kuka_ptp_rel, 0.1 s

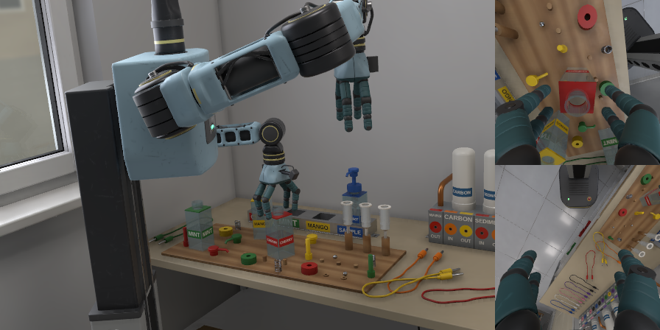R joints 109 21 -88 97 109 -97 -12, 411 -17 1257, 0 0 -100, 0 100 0, 112, tips 19 -66 131, 19 66 131, -19 66 131, -19 -66 131. L joints -44 38 24 133 43 -93 48, 247 378 948, -1 0 -100, -79 -61 1, 75, tips 19 46 131, 19 -45 131, -19 -45 131, -19 46 131. Torso joints 856. Base. Camera 234 -1265 1482, -4 97 -24, 100 2 -8

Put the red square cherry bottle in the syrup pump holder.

L: PTP_REL {A1 -0.13, A2 -0.17, A3 -0.31, A4 -0.40, A5 -0.35, A6 0.56, A7 -0.20}
